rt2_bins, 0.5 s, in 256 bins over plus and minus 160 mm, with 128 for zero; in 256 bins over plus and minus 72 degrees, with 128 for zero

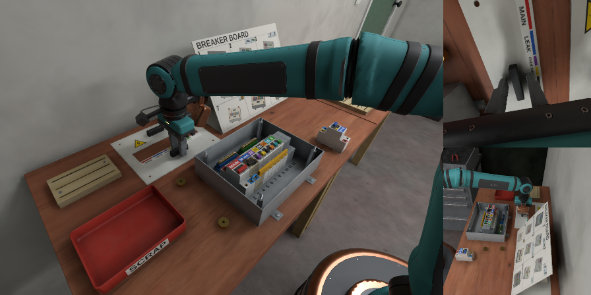R 809 -29 16, 0 0 -100, 94 -34 0, 32. Base. Camera 488 373 460, 31 -69 -66, -90 -43 3

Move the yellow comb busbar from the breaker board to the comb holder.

0 83 123 196 128 128 128 231 128 128 128
